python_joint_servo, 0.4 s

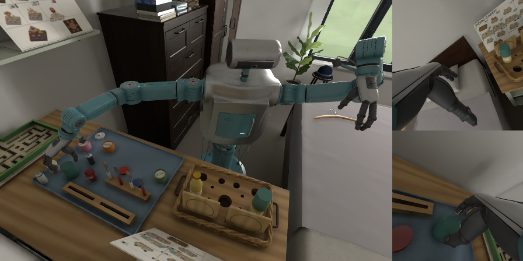R joints 96 85 -79 55 72 -58 28, 465 -780 95, 0 0 -100, 59 -81 0, 66, tips 15 6 125, 21 87 125, 4 87 125. L joints 144 65 -71 109 98 -110 46, 431 320 394, 0 0 -100, -100 0 0, 96, tips 15 12 123, 21 -106 124, 4 -106 125. Torso joints 171. Base. Camera 986 -222 778, -75 1 -66, -3 100 4
right.servo_j([1.676, 1.489, -1.378, 0.963, 1.248, -1.009, 0.496])
right.gripper.move(0.066)
right.move_thumb(0.015, 0.006, 0.125)
right.move_index(0.021, 0.087, 0.125)
right.move_middle(0.004, 0.087, 0.125)
left.servo_j([2.519, 1.138, -1.241, 1.910, 1.716, -1.912, 0.801])
left.gripper.move(0.096)
left.move_thumb(0.015, 0.012, 0.123)
left.move_index(0.021, -0.106, 0.124)
left.move_middle(0.004, -0.106, 0.125)
torso.move(0.171)
base.move(0.000, 0.000, 0.000)

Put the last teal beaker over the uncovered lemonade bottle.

right.servo_j([1.607, 1.489, -1.408, 0.962, 1.284, -0.927, 0.525])
right.gripper.move(0.054)
right.move_thumb(0.015, 0.012, 0.125)
right.move_index(0.021, 0.080, 0.125)
right.move_middle(0.004, 0.080, 0.125)
